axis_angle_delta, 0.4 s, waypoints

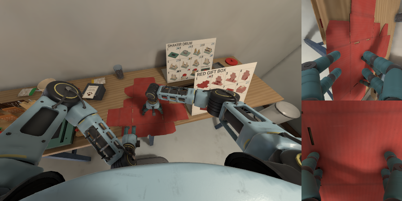R 456 -47 14, 0 0 -100, 0 100 0, 112, tips 18 -67 131, 19 66 131, -19 66 131, -19 -67 130. L 295 84 82, 71 0 -70, 70 0 71, 40, tips 19 28 131, 19 -28 131, -19 -28 131, -19 28 131. Base. Head -5 56. Camera 122 -6 649, 56 -5 -83, -9 -100 0

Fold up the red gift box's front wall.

right position: -0.2 -0.2 -1.1; rotation: 0.21 -0.50 0.84 0.3; gripper: 10.1; thumb: 0.0 0.4 0.2; index: 0.0 -0.4 0.2; middle: 0.0 -0.4 0.1; ring: 0.0 0.4 0.2
left position: -0.8 -1.8 -5.7; rotation: 0.21 0.96 -0.17 0.1; gripper: 4.0; thumb: 0.0 0.0 -0.1; index: 0.0 0.0 0.0; middle: 0.0 0.0 0.0; ring: 0.0 0.0 0.0
base: 0.0 0.0 0.0
